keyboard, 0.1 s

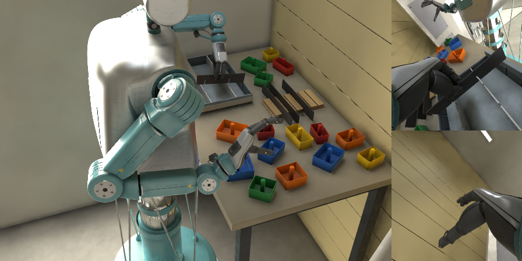R 193 815 983, 94 10 31, 10 -99 3, 96, tips 15 -12 123, 21 106 124, 4 106 125. L 57 996 1603, -12 99 -9, -31 5 95, 0, tips 14 -39 124, 22 -53 125, 4 -53 126. Base. Camera 1107, -2 62 78, 100 3 0

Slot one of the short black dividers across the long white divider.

L> f1
